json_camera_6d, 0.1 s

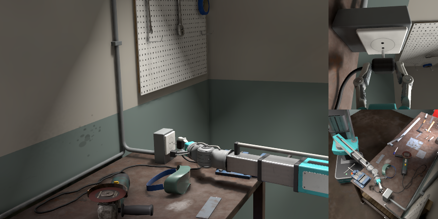R 70 148 1823, -46 -16 87, -5 -98 -21, 39. Camera 618, -4 -98 -21
{"arm": {"position": [0.070, 0.148, 1.823], "rotation": [-0.884, 0.142, -0.446, -0.054, -0.977, -0.206], "gripper": 0.039}}

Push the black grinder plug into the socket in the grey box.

{"arm": {"position": [0.065, 0.149, 1.824], "rotation": [-0.884, 0.142, -0.446, -0.053, -0.977, -0.207], "gripper": 0.030}}
